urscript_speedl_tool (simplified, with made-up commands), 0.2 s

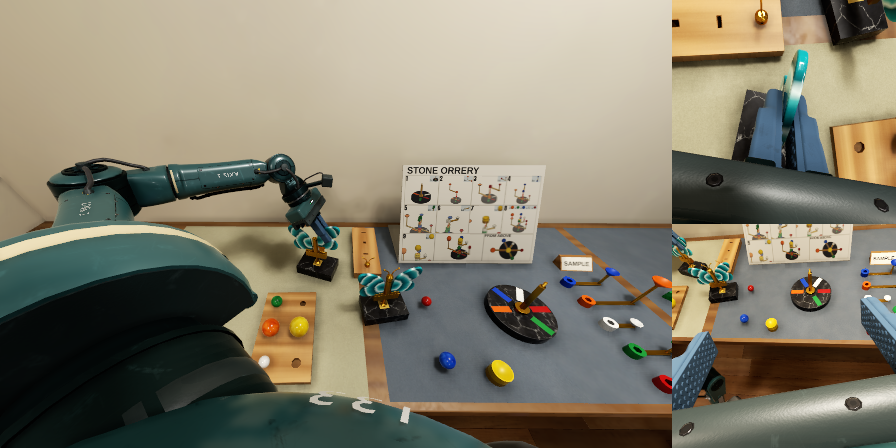R 472 41 -124, -14 51 85, 98 -6 20, 110. L -24 399 442, 51 84 -16, -30 0 -95, 5. Base. Head 39 39. Camera 544, 0 63 78, 100 0 0

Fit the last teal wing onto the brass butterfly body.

right: speedl(in_tool([0.000, 0.000, 0.000, 0.00, 0.00, 0.00]), a=5)
right: rq_move(0)
left: speedl(in_tool([-0.025, -0.005, 0.043, 0.00, 0.00, 0.00]), a=5)
left: rq_move(255)
set_base([0.000, 0.000, 0.00])
set_head([0.00, 0.00])
